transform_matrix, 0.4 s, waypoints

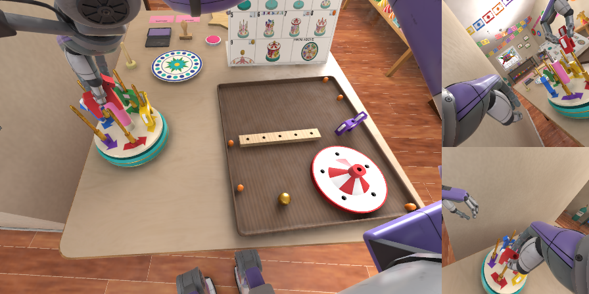R 491 119 971, -6 23 -97, 93 37 4, 15, tips 15 31 125, 21 61 125, 5 59 126, -12 57 122. L 518 363 908, 43 -24 -87, -76 42 -50, 10, tips 15 -34 125, 21 -60 126, 4 -59 125, -12 -60 122. Base. Head -18 59. Camera 174 -20 1205, 48 -16 -86, -31 -95 0
right matrix: -0.368 0.928 -0.055 0.491 0.899 0.370 0.233 0.119 0.237 0.036 -0.971 0.971; gripper: 0.015; thumb: 0.015 0.031 0.125; index: 0.021 0.061 0.125; middle: 0.005 0.059 0.126; ring: -0.012 0.057 0.122
left matrix: -0.489 -0.757 0.434 0.518 -0.872 0.424 -0.243 0.363 0.000 -0.497 -0.868 0.908; gripper: 0.010; thumb: 0.015 -0.034 0.125; index: 0.021 -0.060 0.126; middle: 0.004 -0.059 0.125; ring: -0.012 -0.060 0.122
base: 0.000 0.000 0.000
head: -0.318 1.036

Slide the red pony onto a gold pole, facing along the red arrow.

right matrix: -0.389 0.917 -0.094 0.493 0.889 0.400 0.224 0.117 0.243 0.004 -0.970 0.858; gripper: 0.000; thumb: 0.014 0.052 0.118; index: 0.020 0.051 0.122; middle: 0.005 0.049 0.121; ring: -0.012 0.053 0.120
left matrix: -0.490 -0.756 0.434 0.518 -0.872 0.425 -0.244 0.362 0.000 -0.498 -0.867 0.909; thumb: 0.015 -0.034 0.124; middle: 0.004 -0.060 0.125; ring: -0.012 -0.061 0.122
